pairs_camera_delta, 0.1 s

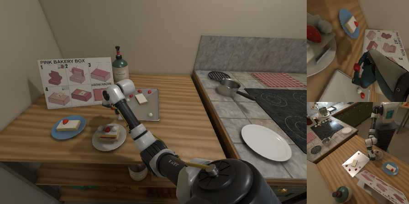R -228 32 755, 2 44 90, -100 -7 5, 10, tips 17 27 107, 18 61 108, 7 44 69, -10 41 62, -21 40 56. Base. Head -45 37. Camera 1446, 3 -77 -64

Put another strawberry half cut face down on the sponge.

position x=-45 y=+11 z=-29 rotation rx=+0.1 ry=+1.0 rz=+1.5 grip=-3 thumb thumb_x=+0 thumb_y=+0 thumb_z=-1 index index_x=+0 index_y=-2 index_z=-1 middle middle_x=+0 middle_y=+0 middle_z=+1 ring ring_x=+0 ring_y=+0 ring_z=+0 little little_x=+1 little_y=-1 little_z=+0 | head pan=+0.1 tilt=+0.0
